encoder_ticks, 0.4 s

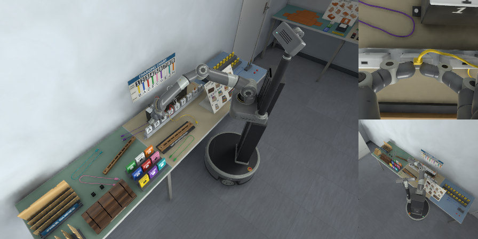R joints 0 70 56 67 128 -84 25, 748 262 113, 26 -20 -94, -49 -87 5, 6, tips 0 -17 158, 30 108 170, 0 12 161, -30 116 164. Torso joints 798. Base. Camera 295 1301 1442, 15 -63 -76, -97 -23 0
2049,2845,2681,2812,3504,1088,2330,6,0,-17,158,30,108,170,0,12,161,-30,116,164,798,0,0,2048

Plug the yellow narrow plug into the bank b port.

2030,2806,2629,2879,3411,1130,2435,20,0,-24,158,30,115,165,0,22,161,-30,119,161,798,0,0,2048
